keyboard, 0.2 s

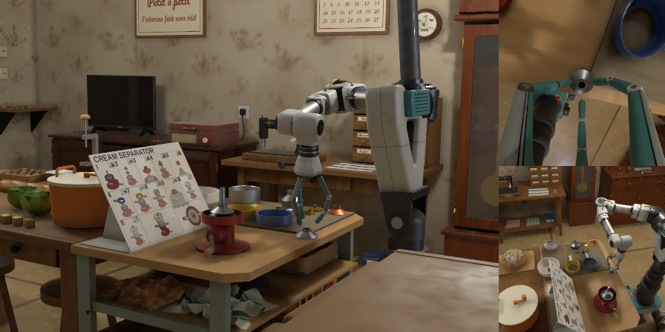R 177 468 2087, 0 99 15, 68 -11 73, 51, tips 0 -32 199, 28 16 199, -27 16 199. Base. Camera 526, 0 14 99, 100 -1 0

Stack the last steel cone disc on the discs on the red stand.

> d1 f12 w2 k1 x15 thumb 0 6 -1 index -9 -5 -2 middle 9 -5 -2
